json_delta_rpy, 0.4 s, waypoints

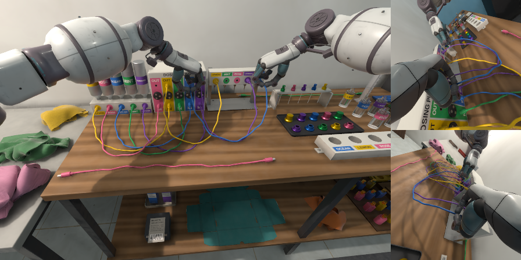R 917 -336 941, 17 8 -98, 11 99 10, 0, tips 24 48 134, 27 69 135, 9 54 88. L 915 -39 932, 19 -7 -98, -13 99 -10, 0, tips 25 -48 134, 28 -68 136, 8 -54 87. Base. Head -5 38. Camera 261 -7 1249, 78 -6 -62, -8 -100 0

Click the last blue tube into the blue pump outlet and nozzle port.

{"right": {"position": {"x": 12.3, "y": -0.1, "z": -3.0}, "rotation": {"roll": -0.9, "pitch": 0.3, "yaw": -0.2}, "thumb": {"thumb_x": 0.8, "thumb_y": 3.9, "thumb_z": -2.4}, "index": {"index_x": 0.9, "index_y": -3.8, "index_z": -0.7}, "middle": {"middle_x": -0.1, "middle_y": 0.0, "middle_z": 0.4}}, "left": {"position": {"x": 12.7, "y": 1.0, "z": -4.2}, "rotation": {"roll": 0.5, "pitch": 0.5, "yaw": 0.5}, "thumb": {"thumb_x": 0.6, "thumb_y": -4.8, "thumb_z": -2.4}, "index": {"index_x": 0.0, "index_y": 3.6, "index_z": -1.1}, "middle": {"middle_x": 0.0, "middle_y": 0.0, "middle_z": -0.1}}, "base": {"forward": -0.2, "left": 0.0, "turn_left": 0.0}, "head": {"pan": 0.1, "tilt": 0.0}}
